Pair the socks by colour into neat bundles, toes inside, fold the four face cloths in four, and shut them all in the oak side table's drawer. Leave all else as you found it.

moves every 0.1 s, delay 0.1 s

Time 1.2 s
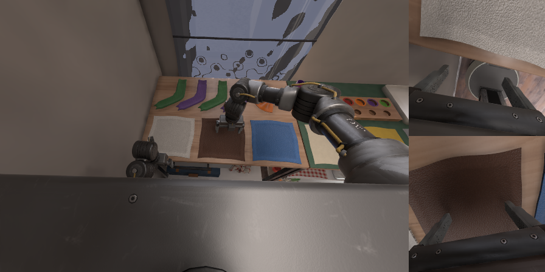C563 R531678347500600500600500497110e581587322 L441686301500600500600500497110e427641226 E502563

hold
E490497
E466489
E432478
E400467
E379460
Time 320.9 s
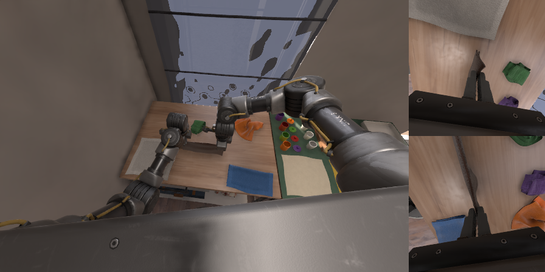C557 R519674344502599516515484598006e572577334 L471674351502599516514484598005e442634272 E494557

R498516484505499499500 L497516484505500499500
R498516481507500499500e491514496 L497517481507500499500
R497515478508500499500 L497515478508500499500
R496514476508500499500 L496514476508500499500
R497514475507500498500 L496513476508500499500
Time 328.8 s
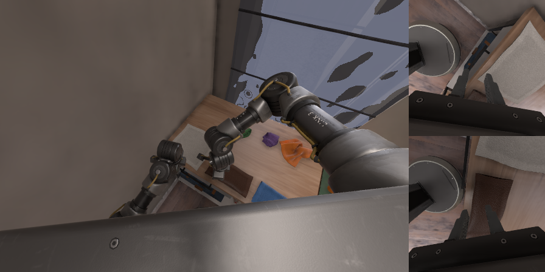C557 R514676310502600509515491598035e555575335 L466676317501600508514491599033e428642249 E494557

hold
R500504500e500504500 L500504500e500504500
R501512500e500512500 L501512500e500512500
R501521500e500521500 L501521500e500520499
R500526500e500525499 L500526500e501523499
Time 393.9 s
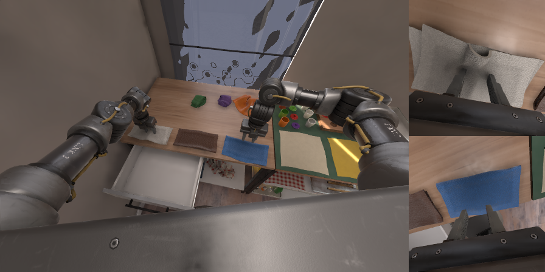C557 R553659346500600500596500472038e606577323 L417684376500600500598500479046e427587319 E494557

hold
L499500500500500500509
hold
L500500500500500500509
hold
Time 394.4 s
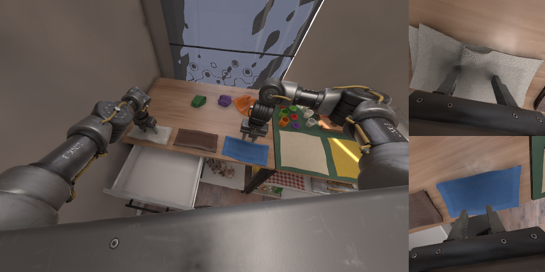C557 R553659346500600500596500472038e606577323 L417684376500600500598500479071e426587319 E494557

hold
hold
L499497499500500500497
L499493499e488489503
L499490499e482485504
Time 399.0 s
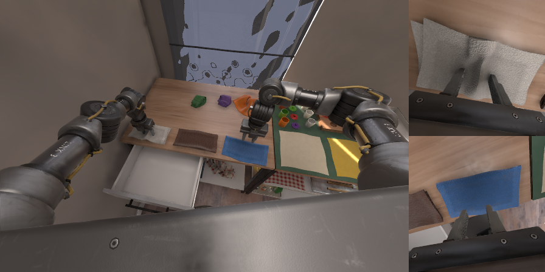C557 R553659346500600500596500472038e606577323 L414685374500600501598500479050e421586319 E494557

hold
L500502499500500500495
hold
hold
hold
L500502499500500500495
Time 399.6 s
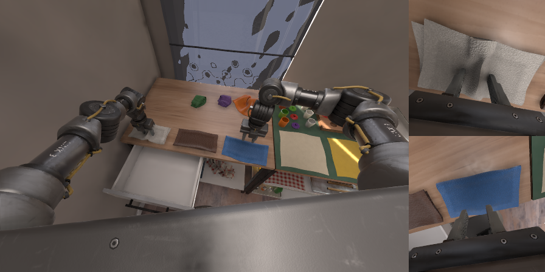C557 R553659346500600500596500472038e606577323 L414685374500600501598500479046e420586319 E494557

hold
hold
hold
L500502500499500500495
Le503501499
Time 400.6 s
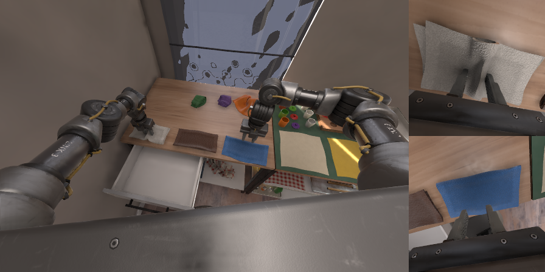C557 R553659346500600500596500472038e606577323 L414685374500600500598500479032e421585319 E494557

L499502499500500500500
hold
hold
hold
L500502499500500500494
hold
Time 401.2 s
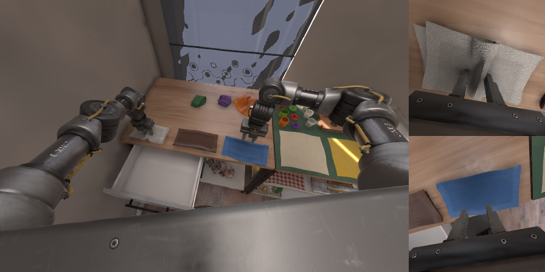C557 R553659346500600500596500472038e606577323 L414684374500600500598500479032e420585319 E494557

hold
hold
L499502500500500500494
hold
hold
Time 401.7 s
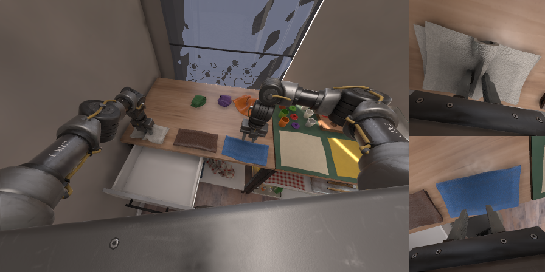C557 R553659346500600500596500472038e606577323 L414685374500600500598500479022e420585319 E494557

hold
L500502499500500500495
hold
hold
hold
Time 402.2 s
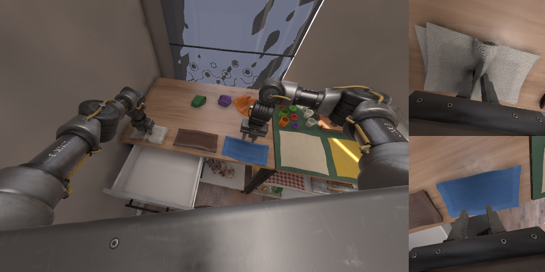C557 R553659346500600500596500472038e606577323 L414685374500600501598500479018e420585319 E494557

L500502499500500500491
L499502499500500500491
L499502499500500500495
L499502499500500500495
L500502499500500500495
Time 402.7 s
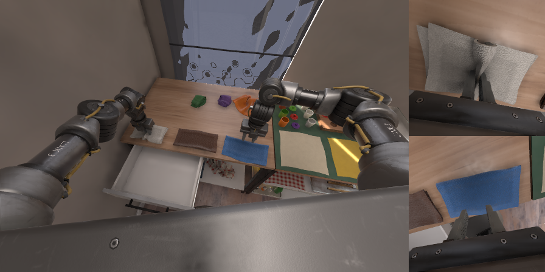C557 R553659346500600500596500472038e606577323 L414684374500600501598500479009e419585319 E494557

L500502499499500500495
hold
L500502500500500500500
hold
hold
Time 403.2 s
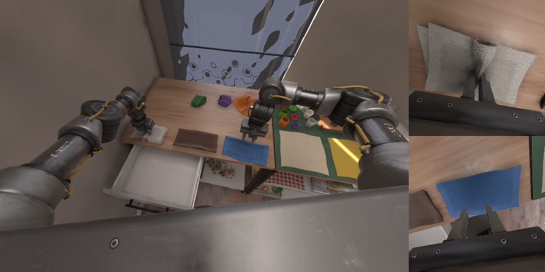C557 R553659346500600500596500472038e606577323 L414684374500600500598500479009e420585319 E494557

L500499499
L500496499
L500491499
L500486500
L499481500
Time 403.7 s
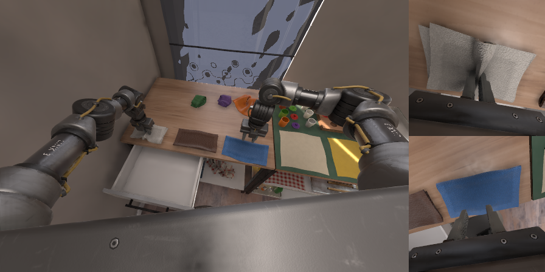C557 R553659346500600500596500472038e606577323 L414682374500600501598500479008e414582319 E494557

L500480499
L500481499
L500483500499500499500
L500487500
L500491500
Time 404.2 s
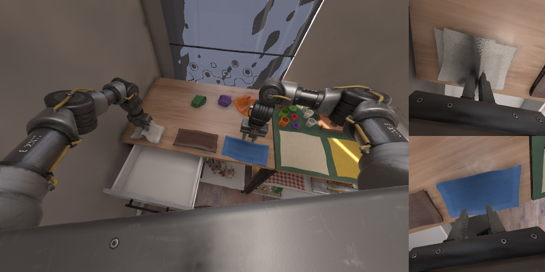C557 R553659346500600500596500472038e606577323 L414673374501600500598499479008e407575320 E494557

hold
hold
L500500499
hold
hold
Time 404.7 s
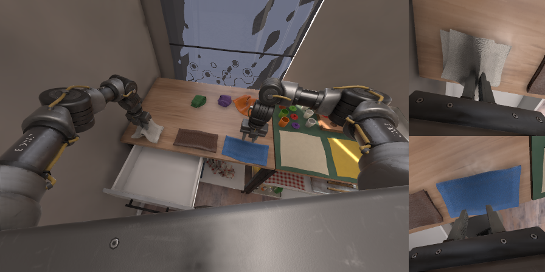C557 R553659346500600500596500472038e606577323 L414671374501600500598499479008e406574320 E494557

hold
L500495500
L500490500
L501482500
L503477499
L505473498
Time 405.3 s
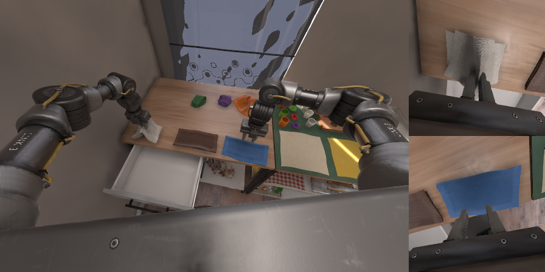C557 R553659346500600500596500472038e606577323 L414666374501600500598499479008e403570320 E494557

L506474497
L509478494500500501500
L512483490
L517487483e487485497
L519489476e485485496
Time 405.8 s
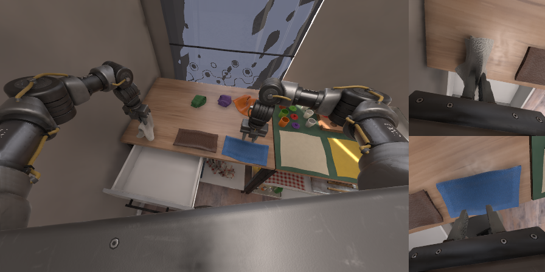C557 R553659346500600500596500472038e606577323 L419655370499600500598501479008e396563319 E494557

L519493472e484492493
L518496471e486498493
L517499470499499499500e488495494
L514501469e490495496
L513503468e490500495
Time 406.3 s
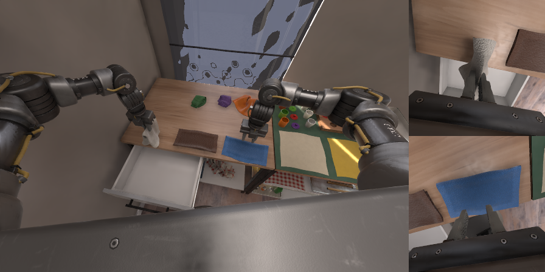C557 R553659346500600500596500472038e606577323 L428653356500600500598500480008e389560316 E494557

L512504466e488504493
L510505466e490505494
L509506467
L508507471
L508509475
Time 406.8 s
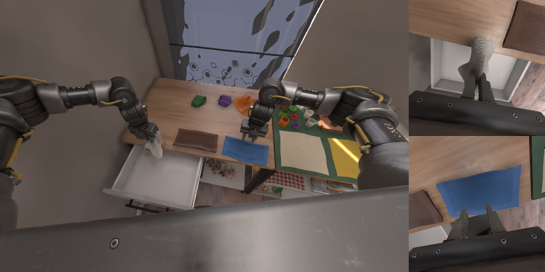C557 R553659346500600500596500472038e606577323 L433655339500600500598500480008e385562313 E494557

L507511481
L506514485
L505520489
L504526491
L502528493
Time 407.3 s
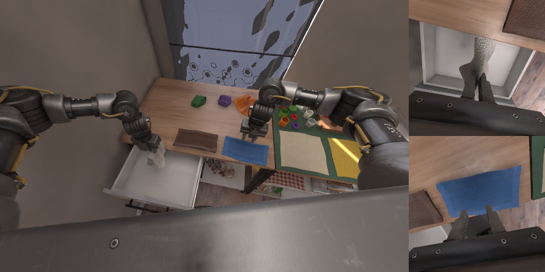C557 R553659346500600500596500472038e606577323 L436663331500600500598500480008e385570312 E494557

L502526496
L501520498
L501514499
L500507499
hold
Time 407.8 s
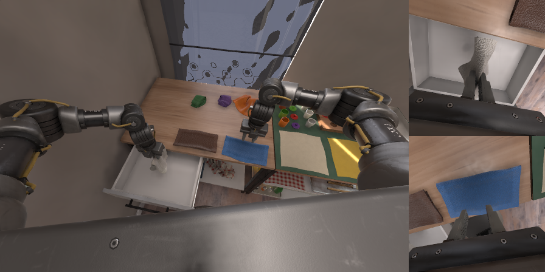C557 R553659346500600500596500472038e606577323 L437674329500600500598500480008e387576311 E494557

hold
L500499500
hold
hold
hold
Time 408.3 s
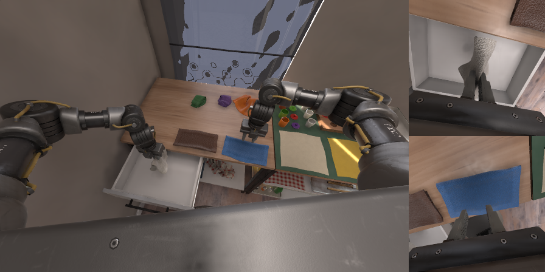C557 R553659346500600500596500472038e606577323 L437674329500600500598500480008e387576311 E494557

L501499500
hold
hold
hold
hold
hold
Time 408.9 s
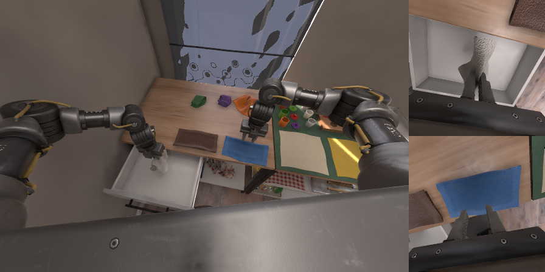C557 R553659346500600500596500472038e606577323 L437674329500600500598500480008e387576311 E494557

L499503499
L498507499
L498512498e501504499
L498516497
L497520496
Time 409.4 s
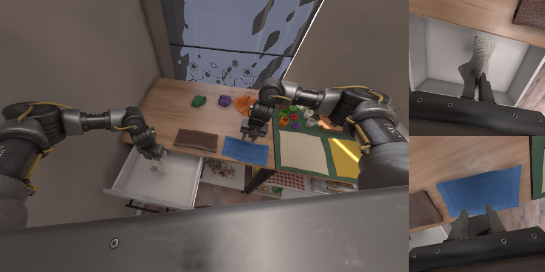C557 R553659346500600500596500472038e606577323 L437678329500600500598500480008e387578310 E494557

L498523496
L499523497501499500500
L500523497
L504523498501500502500
L508523498501500503500
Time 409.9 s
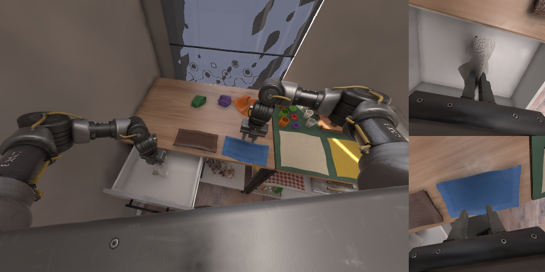C557 R553659346500600500596500472038e606577323 L436690327499600500598501480008e390586308 E494557

L513521498501500504500
L515518498501500504500
L517515498501500504500e528511507
L519511498501500505500
L521509498501500505500
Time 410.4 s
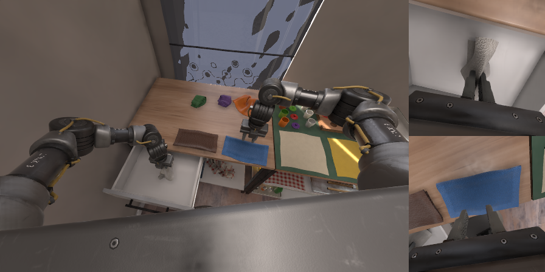C557 R553659346500600500596500472038e606577323 L444699326492600502598508480008e403593311 E494557

L523508497501500505500
L523508498501500506500
L523508499502500506500
L522509500502500505500
L521510500501500505500
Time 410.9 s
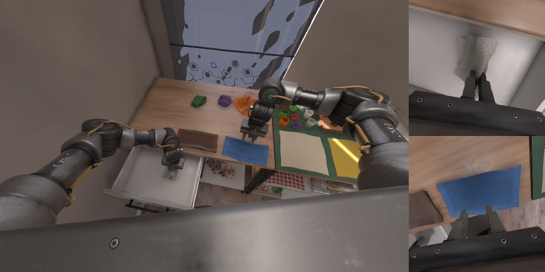C557 R553659346500600500596500472038e606577323 L456704325483598504597517480008e420599312 E494557

L521510502501500505500
L522510501501500505500
L522509502501500505500
L522510500501500506500
L520511500502500506500
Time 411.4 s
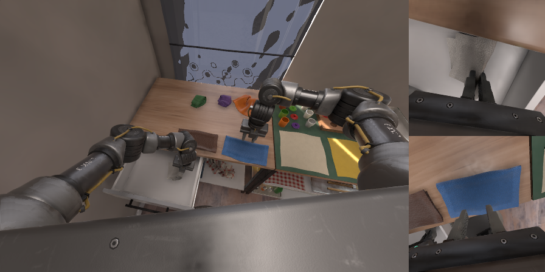C557 R553659346500600500596500472038e606577323 L467709326475597505595526481008e439603309 E494557

L520511499502500505500
L517510499501500505500
L515508499501500504500
L511506499501500503500
L507505499501500502500
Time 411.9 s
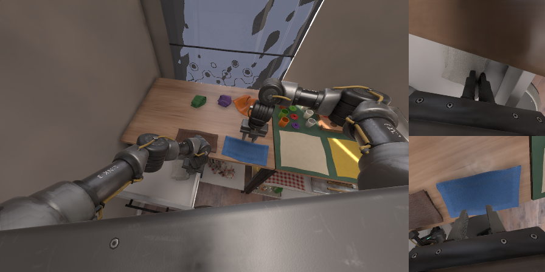C557 R553659346500600500596500472038e606577323 L475714325468594507593533482008e456607303 E494557

L503502500
hold
L500500500
L500500500500500501500
hold
hold
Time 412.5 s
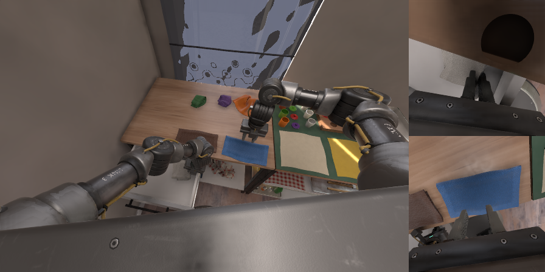C557 R553659346500600500596500472038e606577323 L476714325466594507592534482008e459608301 E494557

hold
hold
hold
L499501499
hold
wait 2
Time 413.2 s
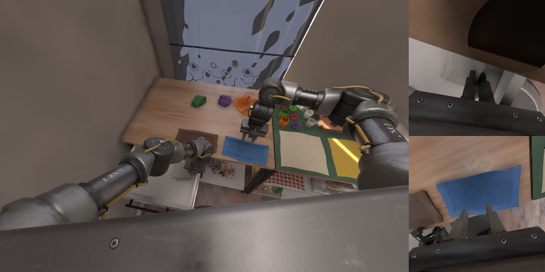C557 R553659346500600500596500472038e606577323 L476715325466594507592534482008e459608301 E494557

hold
L500499500500500499500
L500499500499500497500
L499500500499500495500
L498500501498500493500
L499500501498500491500
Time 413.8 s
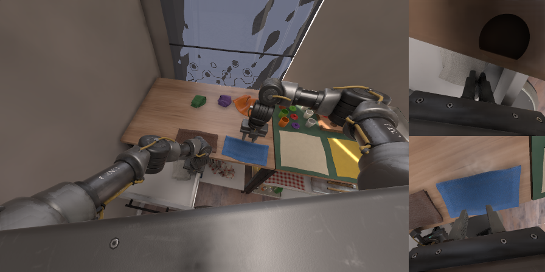C557 R553659346500600500596500472038e606577323 L476715325472596506594528481008e453607304 E494557

L499498501498500490514
L500498499498500490500
L500496500498500491522
L500495500498500493500
L499495500499500495500
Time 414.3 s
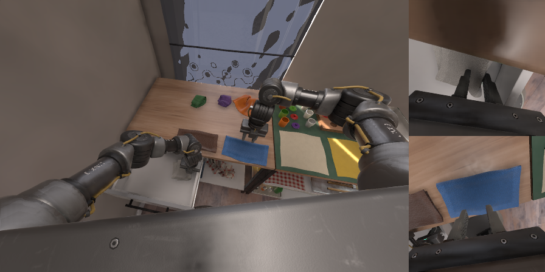C557 R553659346500600500596500472038e606577323 L476713325487599502597513480030e439606307 E494557

L500497500
L500499500
hold
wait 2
L500495500500500499500
L500490500500501499503
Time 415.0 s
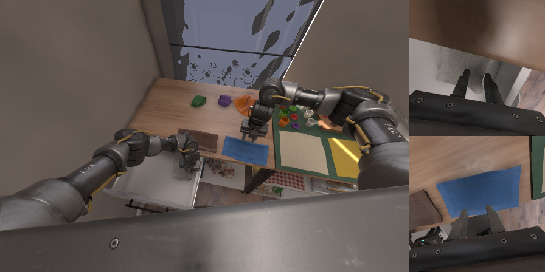C557 R553659346500600500596500472038e606577323 L476712325490599502597510480030e437605308 E494557

L499482500500501499500
L499476499500500498500
L499471498499500497500
L497470497499500497500
L494469497499500497500
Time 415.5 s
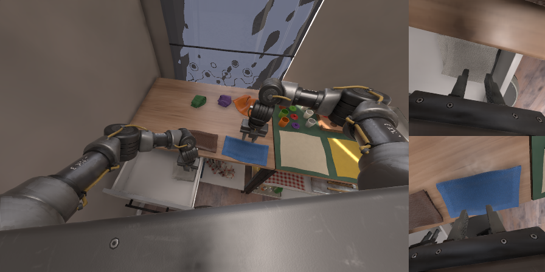C557 R553659346500600500596500472038e606577323 L475701325493600502598507479033e428600312 E494557

L490471497499500496500
L486474496499500497500
L485477495499500497500
L487482496499500498500
L490488498
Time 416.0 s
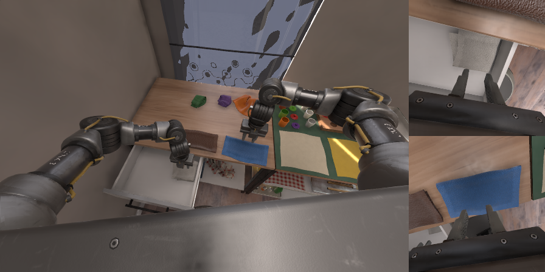C557 R553659346500600500596500472038e606577323 L470687323499600501598501479033e414594314 E494557

L495494499
hold
hold
L500501500500500499500
hold
